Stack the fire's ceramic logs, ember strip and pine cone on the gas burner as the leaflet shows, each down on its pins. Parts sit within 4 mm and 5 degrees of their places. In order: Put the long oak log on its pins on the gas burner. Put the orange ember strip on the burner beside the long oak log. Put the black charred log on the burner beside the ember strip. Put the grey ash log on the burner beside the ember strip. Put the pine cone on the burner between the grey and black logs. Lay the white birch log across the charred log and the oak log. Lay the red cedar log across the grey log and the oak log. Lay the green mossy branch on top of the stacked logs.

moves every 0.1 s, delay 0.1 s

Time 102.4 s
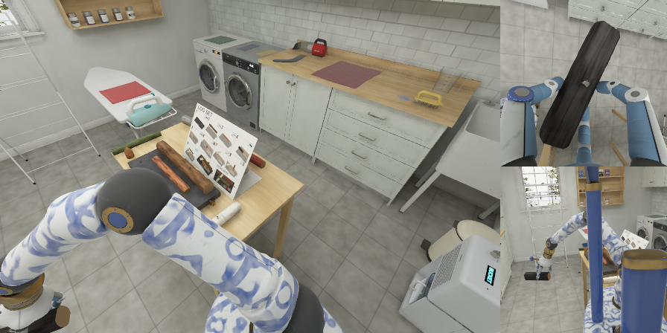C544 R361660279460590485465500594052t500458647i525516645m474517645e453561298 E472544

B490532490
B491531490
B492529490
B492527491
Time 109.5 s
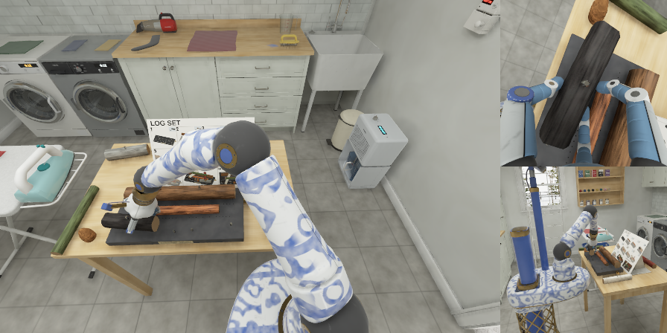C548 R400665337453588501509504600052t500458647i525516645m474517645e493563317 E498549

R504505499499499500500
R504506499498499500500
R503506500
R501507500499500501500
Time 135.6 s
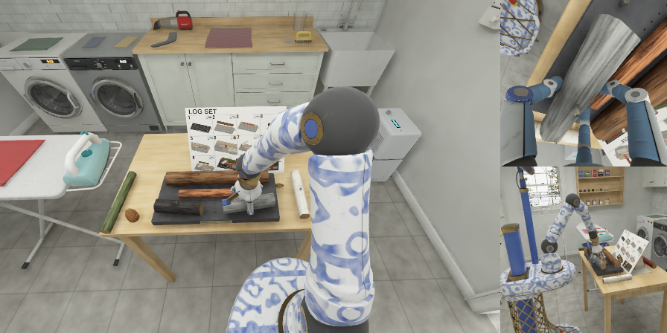C548 R494671358498598519485481597052t500457647i524516645m476516645e524544308 E498549

R500506500
R500503500
hold
hold
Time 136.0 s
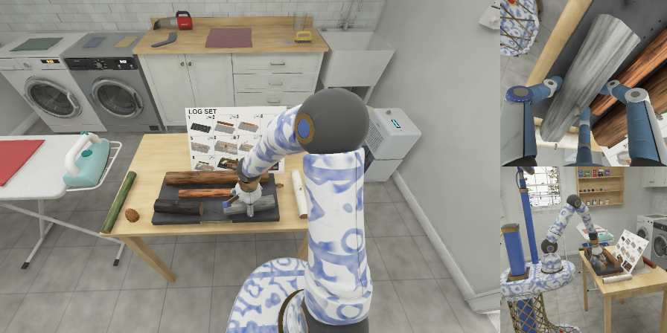C548 R494673358498598519485481597052t500457647i524516645m476516645e523544310 E498549

R500500500t500512498i499496499m501496499
Rt500501500i499500500m501500500
Rt500499500i501500500m499500500
Rt500498500i502500500m498500500
Rt500498500i503500500m497500500
Rt500498500i504501500m496501500
Rt500492500i515506501m485506501
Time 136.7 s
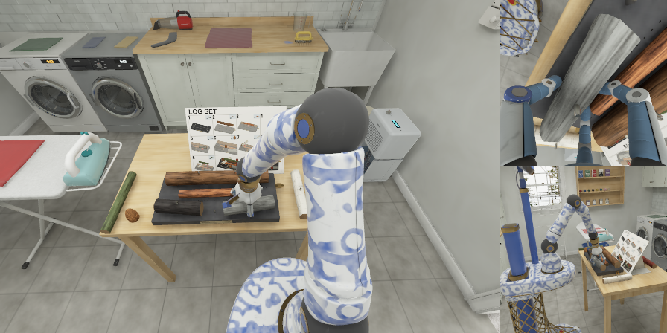C548 R494673358498598519485481597057t500454647i526518645m474518645e523545310 E498549

Ri516507501m484507501
Rt500496500i512505501m488505501
Rt500501499
Rt500503499
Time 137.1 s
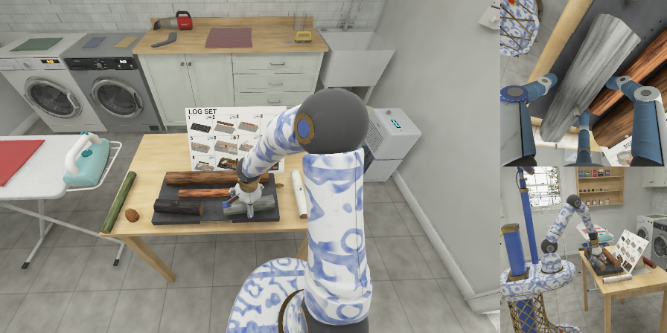C548 R494673358498598519485481597082t500448647i541524646m459524647e523545310 E498549

R501500499t500504500i501500500m499500500
Rm499500500
hold
hold
hold
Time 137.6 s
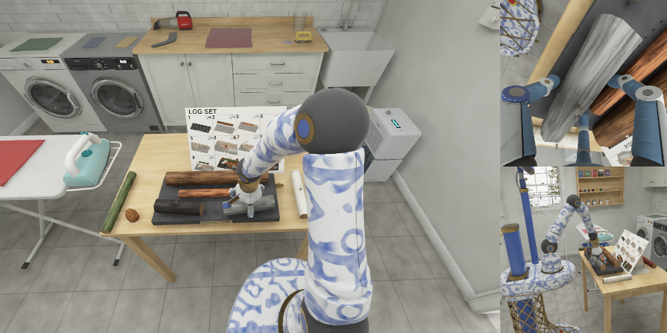C548 R494673358498598519485481597080t500451647i542524646m458524647e523544310 E498549

R500491500
R499481500t500503500i498498500m502498500
R497472500t500508500i493496500m507496500
R492467500500501501500t500512500i490494500m510494500
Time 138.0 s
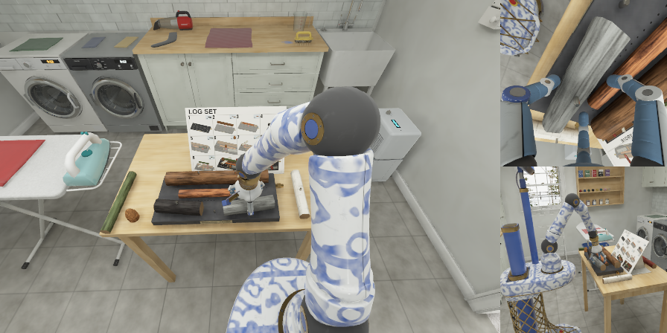C548 R493666358498598519485481597075t500454647i540523646m460523647e526541305 E498549

R478466499500501502500t500501500i499499500m502499500
R462468498500501503500t500505499i493496499m507496499
R449475497499501504500t500503500i498499500m502499500e492500498
R444482497499502505500t500505500i496498500m504498500
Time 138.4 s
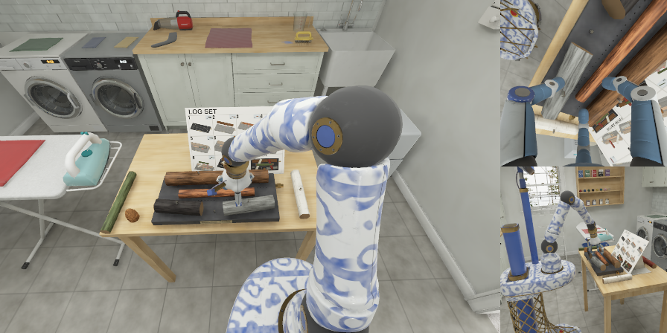C548 R478652357494598519488481597059t500462646i533519646m467519646e525538300 E498549

R442488497499502505500t500503500i497499500m503498500
R440491496499501505500t500509498i489494498m512493497
R440495496500501505500t500501500i499500500m501499500
R441497496500501505500i501501501
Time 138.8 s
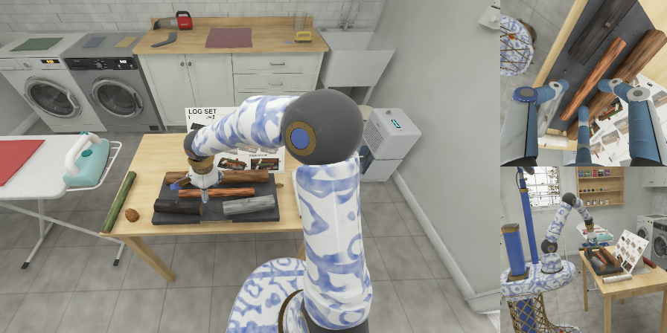C548 R449648355487598518492481598047t500467646i527516646m473515646e515543304 E498549

R440500496500502505500
R440502496500502506500i502501501
R440505496500501506500e470522513
R441507497500501506500
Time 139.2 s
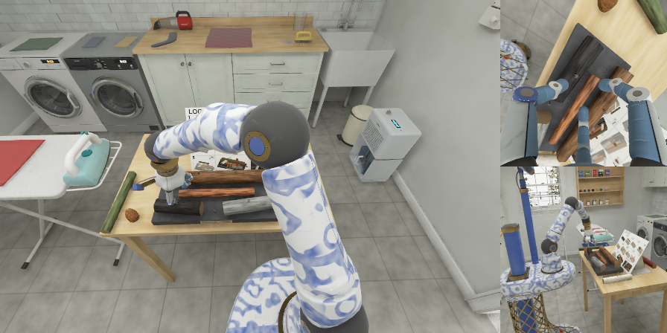C548 R425649354482597517495481598053t500465647i530518647m470517646e501551310 E498549

R442509498500501505500
R442512497500501505500
R442516496500501505500
R445520497500502505500
